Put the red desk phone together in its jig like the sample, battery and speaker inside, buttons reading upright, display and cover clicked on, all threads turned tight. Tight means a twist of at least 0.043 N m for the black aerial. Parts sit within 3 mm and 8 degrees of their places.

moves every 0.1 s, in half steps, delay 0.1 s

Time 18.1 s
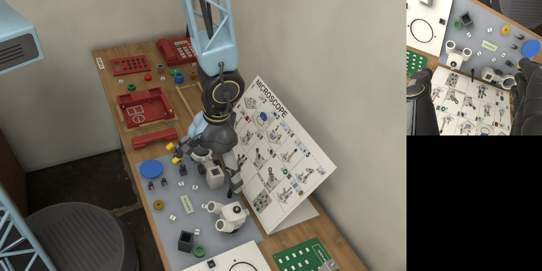C547 R515676381500600500431500573152t500408676i530590678m500590678r470590678e478496378

hold
B495500500
B482500500
B467500500
B459500500
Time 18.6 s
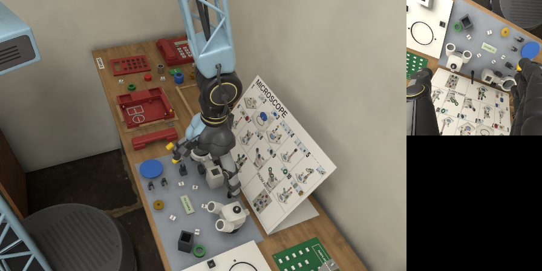C547 R511676377500600500431500573152t500408676i530590678m500590678r470590678e473496373

B462500500
B475500500
B491500502
B499500508
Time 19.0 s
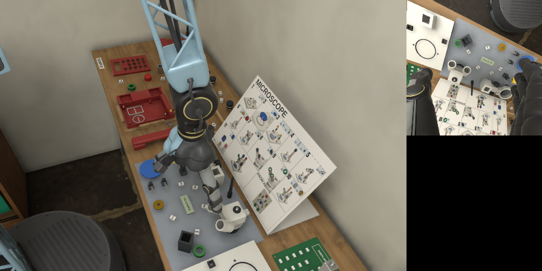C547 R502676369500600500431500572152t500408676i530590678m500590678r470590678e465496365

B501500513
B500500510
hold
hold
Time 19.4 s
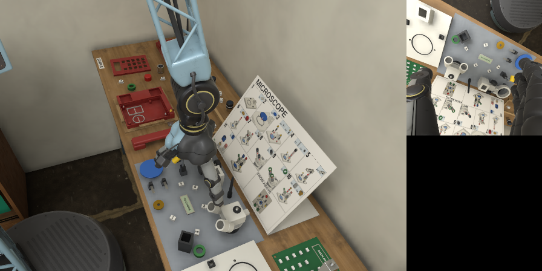C547 R503676373500600500429500571152t500408676i530590678m500590678r470590678e465496369

hold
hold
hold
hold
hold
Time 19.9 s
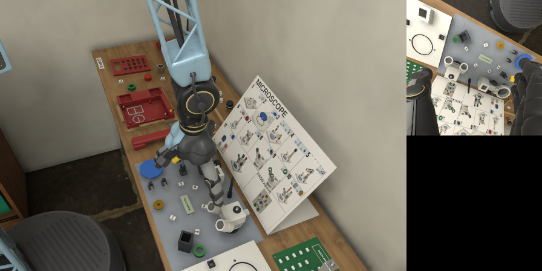C547 R503676373500600500429500571152t500408676i530590678m500590678r470590678e465496369

R500498500e494500498
Re492502500
Re490502499
Re490502497
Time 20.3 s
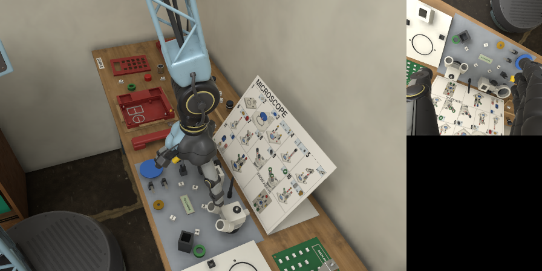C547 R503676373500600500429500571152t500408676i530590678m500590678r470590678e464496368

Re488504497
Re486506498
Re482506497
Re480506496
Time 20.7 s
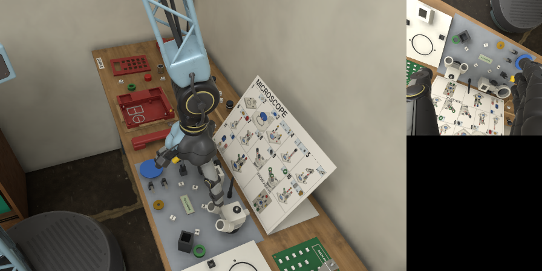C547 R503676373500600500429500571152t500408676i530590678m500590678r470590678e461497368

Re480508496
Re478508496
Re476510495
Re475510494
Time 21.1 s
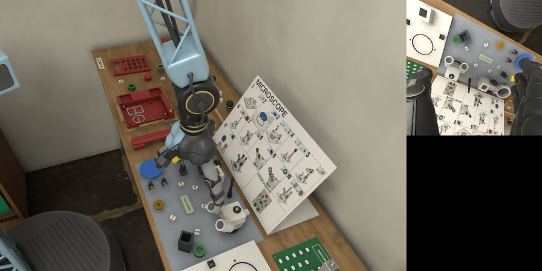C547 R503676373500600500429500571152t500408676i530590678m500590678r470590678e457499367

R498498501e472512496
Re472512496
Re472514496
Re472516496
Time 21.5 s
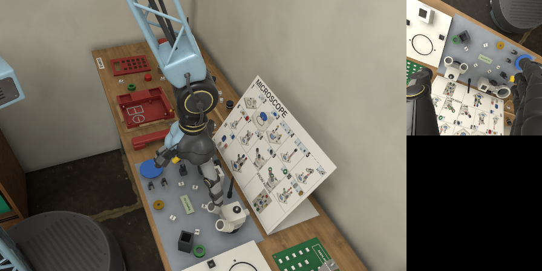C547 R503675373500600500429500571152t500408676i530590678m500590678r470590678e451502367

Re471516498
Re471516498
Re471516498
Re471518500
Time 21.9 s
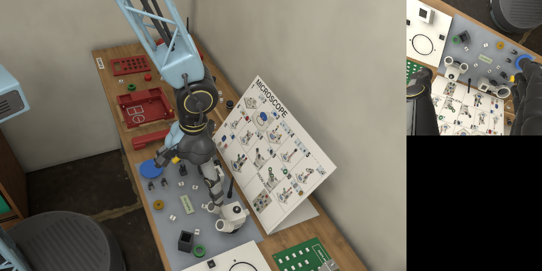C547 R503675373500600500429500571152t500408676i530590678m500590678r470590678e445505366

Re471520500
Re471520500
R500500500e471520500
Re472522502
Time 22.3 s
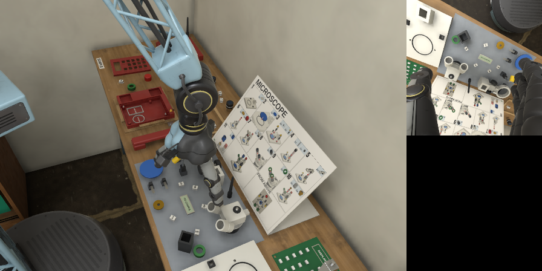C547 R503675373500600500429500571152t500408676i530590678m500590678r470590678e439509366

Re470522502
Re470522504
Re470522504
R500502500e472524504
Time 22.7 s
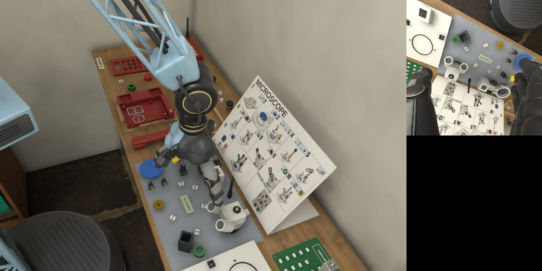C547 R503675373500600500429500571152t500408676i530590678m500590678r470590678e432513367

Re472524504
Re472524504
Re471524506
R499500502e471526506
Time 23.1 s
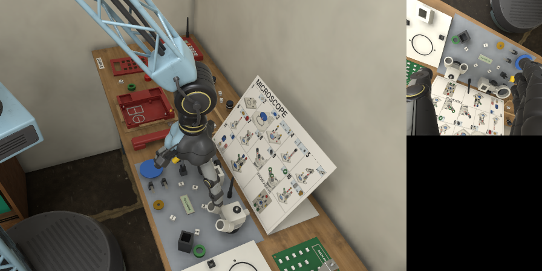C547 R503676373500600500429500571152t500408676i530590678m500590678r470590678e426518368

Re471526508
Re472526508
Re475528507
Re475526507
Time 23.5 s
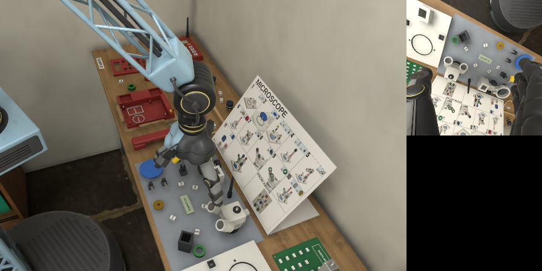C547 R503675373500600500430500571152t500408676i530590678m500590678r470590678e420524370

R498502499e479524506
Re484520506
R500502500e488518505
Re490516505
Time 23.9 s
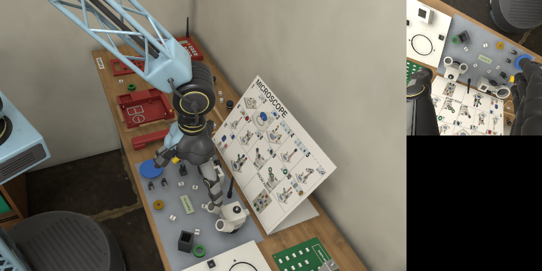C547 R503676373500600500429500571152t500408676i530590678m500590678r470590678e416528371

Re491514503
Re491512503
hold
Re495508503
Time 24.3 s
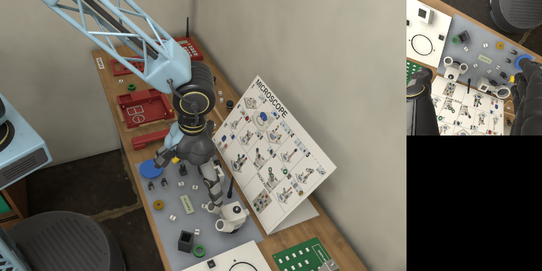C547 R503676373500600500430500571152t500408676i530590678m500590678r470590678e414530372

R500502500
hold
hold
hold
hold
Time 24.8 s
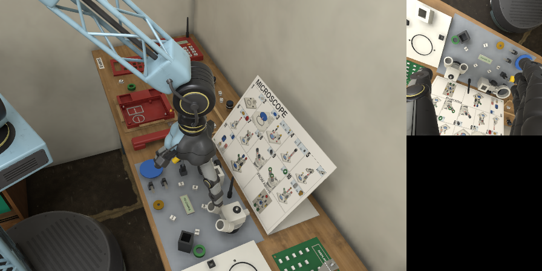C547 R503676373500600500430500571152t500408676i530590678m500590678r470590678e414531372

Ri500507497r500507497
Ri500517491r500517491
Ri500523487r500523487
Ri500522486r500522486
Ri500516489r500516489
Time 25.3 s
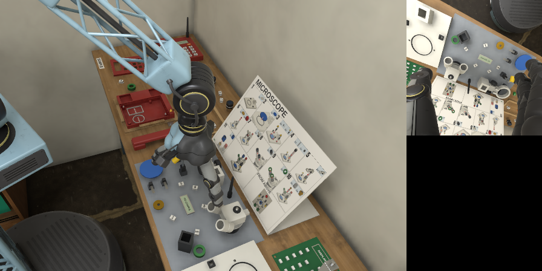C547 R503676373500600500430500571152t500408676i530608669m500590678r470608669e414531372

Ri500511492r500511492
Ri500507495r500507495
Ri500505496r500505496
R498502506500498500500t500502500m500498500
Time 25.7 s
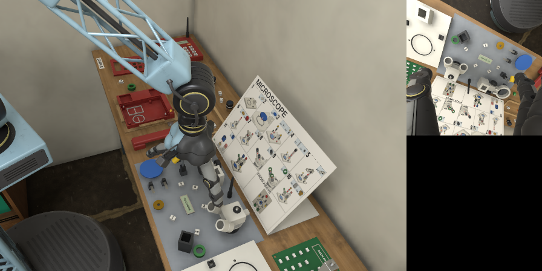C547 R503676373500600500430500571152t500407676i530623659m500590678r470623659e414531372

R495506530500494500500t500506500m500495500
R493512558500490500500t500509500i500501499m500492500r500501499
R491518585500484500500t500510500m500490500
R489522599500482500500t500510499m500490499
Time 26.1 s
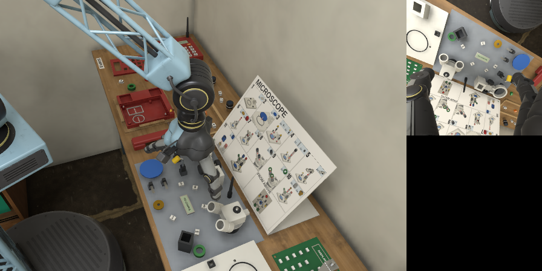C547 R502677381500600500426500567145t500415676i530624657m500583679r470624657e415531375

R487526607500480500500t500509499m500489499
R488526611500480500500t500507500m500490500
R488526611500478500500t500506500m500490500
R488524609500478500500t500506500m500489500
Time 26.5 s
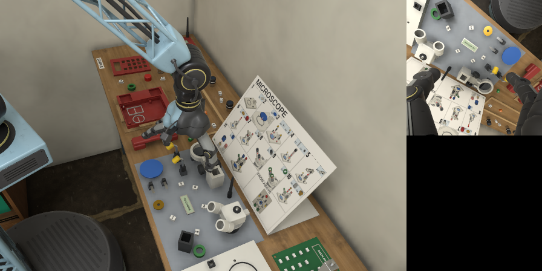C547 R499683404500600500417500556122t500425676i530625657m500570678r470625657e420532382

R488524609502480501500t500507500m500488500
R488526609502480501500t500508500m500488500
R488526609502480501500t500508500m500488500
R486524609500480500500t500509500m500488500
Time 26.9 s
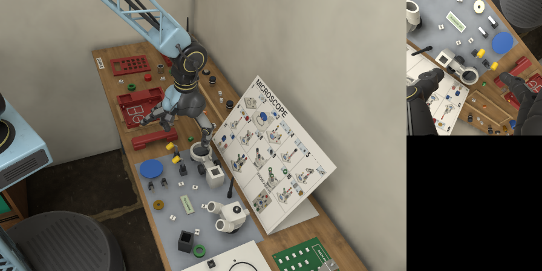C547 R497688427500600500409500542101t500432676i530625657m500556678r470625657e428535390

R486524609500480500500t500509500m500489500
R488526611502478501500t500509499m500495500
R490526610502478501500t500509500m500495500
R488524609502480501500t500509500
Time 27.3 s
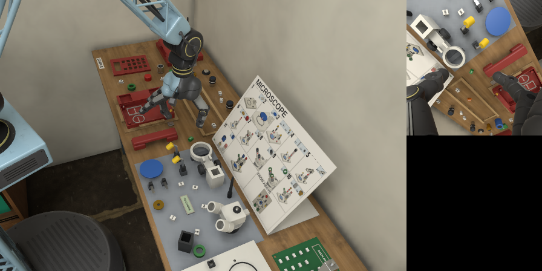C547 R494694450499600500404499528081t500441676i530625657m500545678r470625657e436541400

R486524611501480498500t500510500
R486524611501480498500t500510500
R488526609502480501500t500504500i500499501m500491499r500499501
R488524609502478501500t500515498i500494505m500473494r500494505
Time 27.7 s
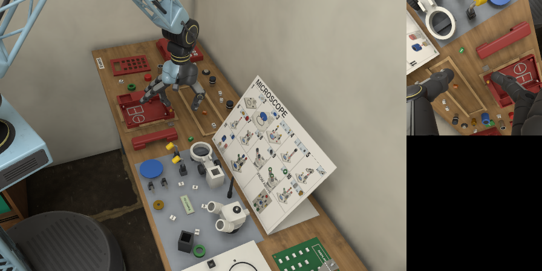C547 R492699474499600499401500514068t500452676i530625657m500543678r470625657e443547412

R488524609502478501500t500502500i500501500m500501500r500501500
R488524611501480498500t500501500
R488526611501480498500
R488526611502480501500i500501499r500501499
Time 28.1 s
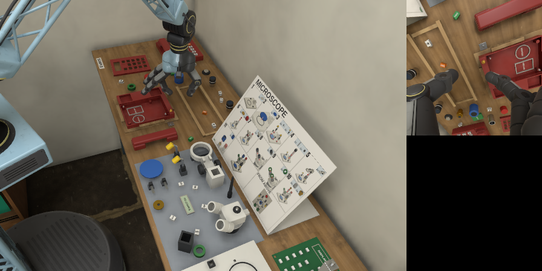C547 R489704497499600499400499498059t500456676i530624657m500538678r470624657e449556426

R488526609502480501500
R488524609502480499500
R486524611501480498500
R488524611501478498500
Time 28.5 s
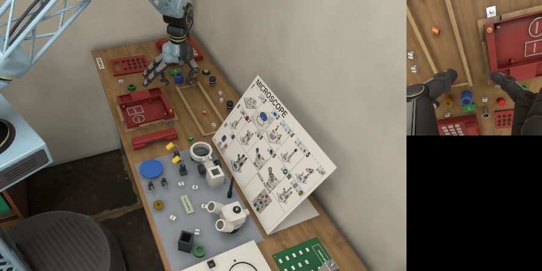C547 R487710520499600499401499484063t500455676i530624657m500542678r470624657e454567440

R488526611502478501500
R488524611502480501500
R488524609502480499500
R489526607502480499500
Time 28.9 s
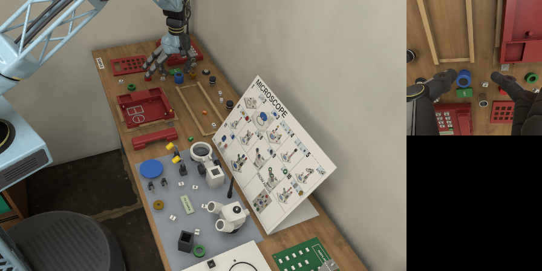C547 R484715544498600499405498468064t500455676i530624657m500542678r470624657e456581456

R488528597501482498500
R491532581501486498500
R494536555502490499500
R498536527
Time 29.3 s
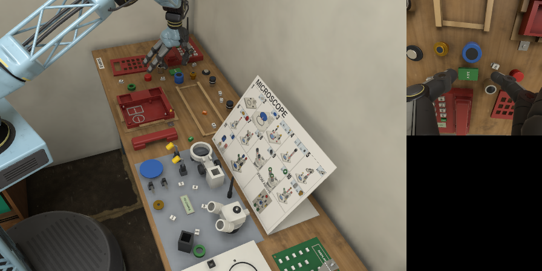C547 R482722562499600498410498457064t500455676i530624657m500542678r470624657e455594468

R500522508
hold
hold
R501500498500500500500
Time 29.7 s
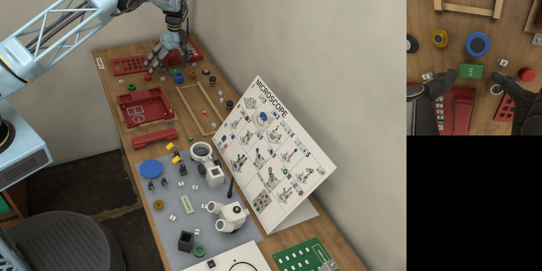C547 R482725565499600499410499456064t500455676i530624657m500542678r470624657e455596469

hold
R501504502
R503508503
R503512503
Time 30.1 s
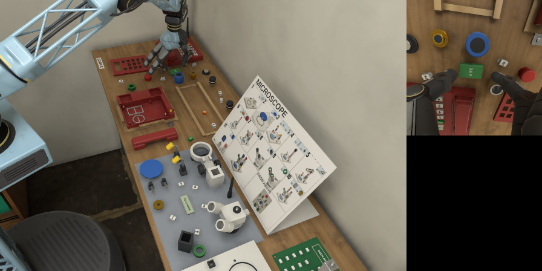C547 R482726565499600499410499456064t500455676i530624657m500542678r470624657e455597470

R501512502
R501510502
R501510502
R501510502
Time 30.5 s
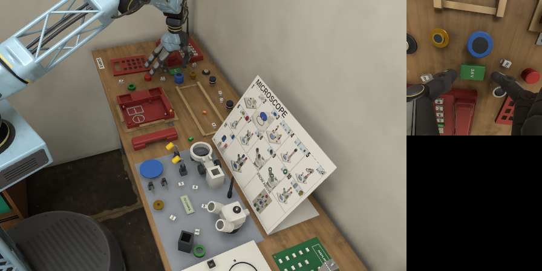C547 R483729565499600499410499456064t500455676i530624657m500542678r470624657e455599471

R500510500
R500512500
R500512500
R500512500
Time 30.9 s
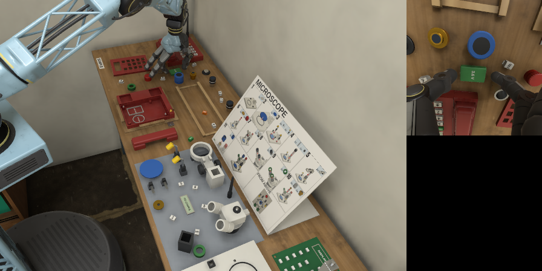C547 R483731566499600499410499456064t500455676i530624657m500542678r470624657e455601471

R500512500
R500512500
R500512500
R500500500
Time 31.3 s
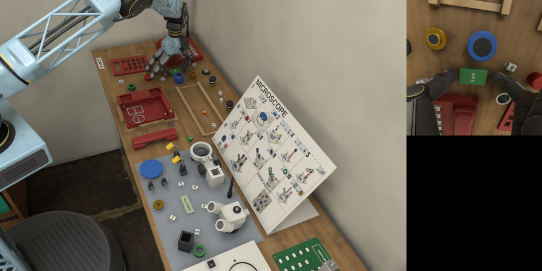C547 R483733566499600499410499456063t500456676i530624657m500542678r470624657e455601472

hold
hold
R498500499
hold
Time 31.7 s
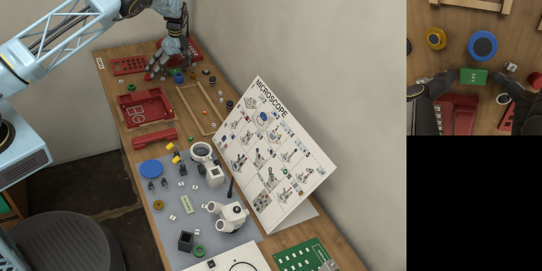C547 R483733566499600499410499456064t500455676i530624657m500542678r470624657e455601472

hold
Rt500502500m500498500
Rt500505500m500495500
hold
Rt500505500m500495500
Rt500505500m500495500
Rt500505500m500495500
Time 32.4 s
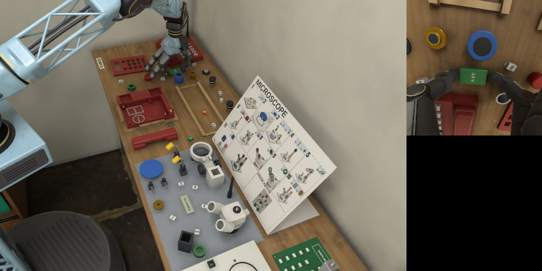C547 R483733566499600499410499456055t500459676i530624657m500537678r470624657e455601472

Rt500505500m500495500
Rt500501500m500499500
Rt500504499i500497503m500494499r500497503
Rt500505499i500493506m500492498r500493506
Rt500506499i500493506r500493506
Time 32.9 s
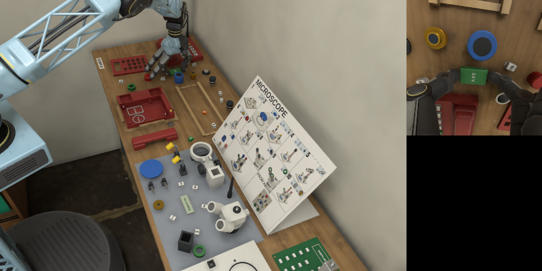C547 R483733566499600499410499456050t500461676i530622659m500534678r470622659e455601472

Ri500492506r500492506
Ri500492506r500492506
Ri500492506r500492506
Ri500492505r500492505
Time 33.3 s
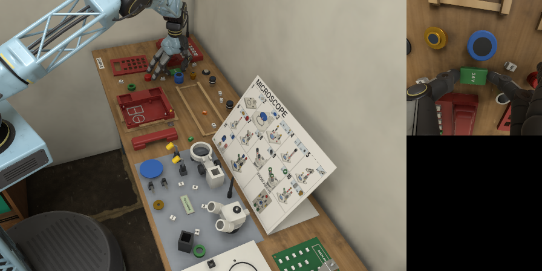C547 R483733566499600499410499456050t500461676i530613667m500534678r470613667e455601472

R500494500i500492505r500492505
R498472499
R497446495500506500500i500493504r500493504
R488434478500528500500
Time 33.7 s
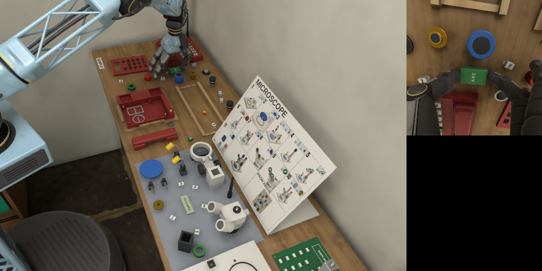C547 R482727566499600499409499457050t500461676i530604672m500534678r470604672e455598471

R478440460500550500500
R474462448500566500500
R470480445499572502500
R471492443499574502500
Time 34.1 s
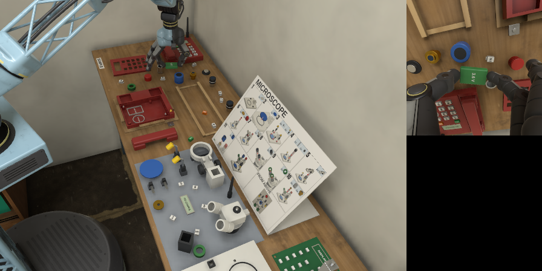C547 R477719556499600500400499500050t500461676i530601673m500534678r470601673e449582465

R471494443499572502500
R468492445498572501500
R468492445498574501500
R468492445500574500500
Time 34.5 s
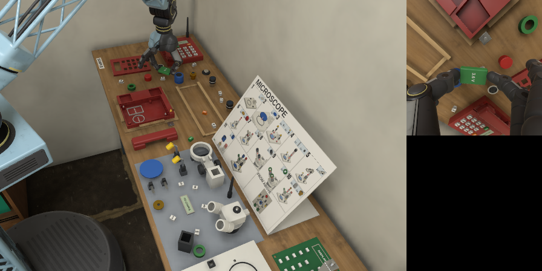C547 R471717545499600501414499551050t500461676i530601674m500534678r470601674e441570463

R471494443500572500500
R470494445499572502500
R470494445498574501500
R468494445498574501500
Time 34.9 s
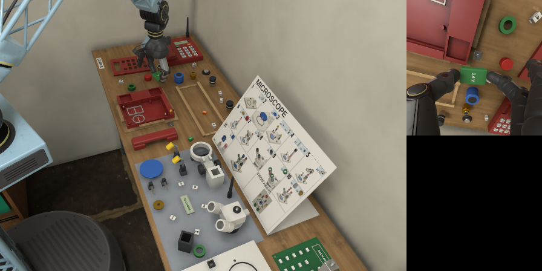C547 R464716533499600501453499588050t500461676i530601674m500534678r470601674e432560461

R468496445500572500500
R470500445500572500500
R470500445499572502500
R468500445498574501500
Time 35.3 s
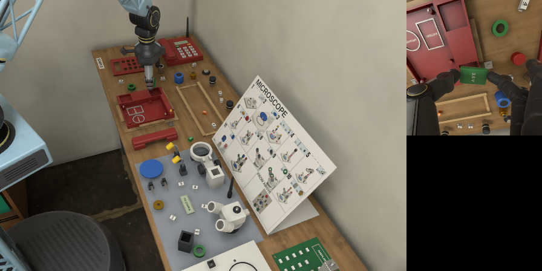C547 R458716522500600502504498600050t500461676i530601674m500534678r470601674e423553460

R469498443498574501500
R468498445500572500500
R468500445500572500500
R470500445498572501500
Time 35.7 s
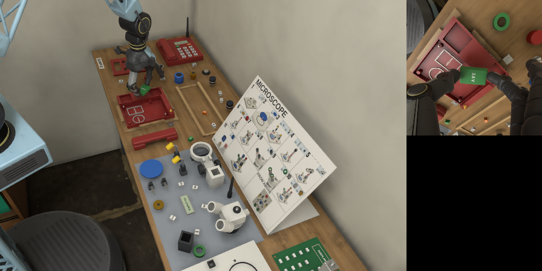C547 R451716510501600502555498583050t500461676i530601674m500534678r470601674e413548459

R470502447498570501500
R473510452498564499500
R477520458500556500500
R484530470500540500500
